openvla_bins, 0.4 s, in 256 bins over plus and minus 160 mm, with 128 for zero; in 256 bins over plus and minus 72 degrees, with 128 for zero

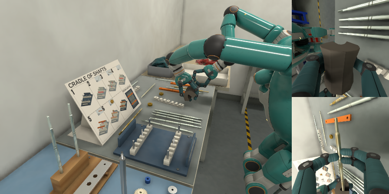R 300 -89 1182, -69 51 51, 63 77 7, 2, tips 0 -11 128, 12 8 130, -12 8 130. L 252 3 1043, 49 85 19, -79 34 52, 14, tips 0 17 146, 12 -14 147, -12 -14 147. Base. Camera 554, 1 -90 -43

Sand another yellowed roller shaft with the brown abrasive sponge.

128 128 128 128 128 128 0 128 128 128 128 128 129 128 127 127 151 104 178 127 128 128 0 128 128 128 128 128 128 128 128 128 128 128 128
